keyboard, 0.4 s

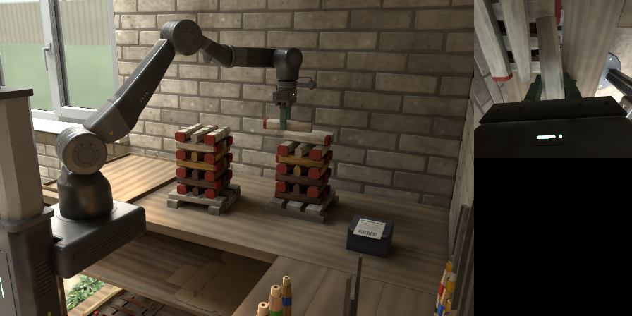R 170 298 1394, -1 100 0, -37 0 -93, 39. Base. Camera 625, 0 29 96, 100 -1 0

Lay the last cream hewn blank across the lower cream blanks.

> d43 f5 s11 e4 x13
